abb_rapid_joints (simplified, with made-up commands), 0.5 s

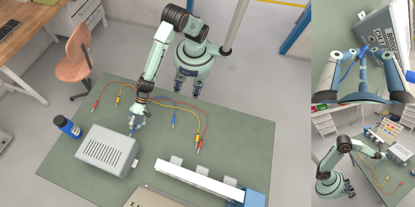R joints 15 34 100 -45 -15 97, 679 -144 82, 78 -3 -63, 29 -87 40, 15, tips 0 -16 146, 12 7 145, -14 9 145. Torso joints 292. Base. Camera 955 168 1005, -43 -24 -87, -38 92 -7
MoveAbsJ [15.2,33.8,99.9,-45.5,-15.5,96.8], v10, fine, tool0;
g_MoveTo 15.3;
Set_thumb [0.0,-16.5,145.6];
Set_index [12.0,7.1,144.5];
Set_middle [-14.2,8.5,145.0];
Set_torso [292.3];
Set_base [0.0,0.0,0.0];

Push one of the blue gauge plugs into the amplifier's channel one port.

MoveAbsJ [14.8,35.2,96.8,-49.1,-14.2,100.8], v30, fine, tool0;
g_MoveTo 12.9;
Set_thumb [0.0,-15.2,145.3];
Set_index [11.9,7.1,144.5];
Set_middle [-13.2,5.5,145.1];
Set_base [-0.2,-0.3,0.0];
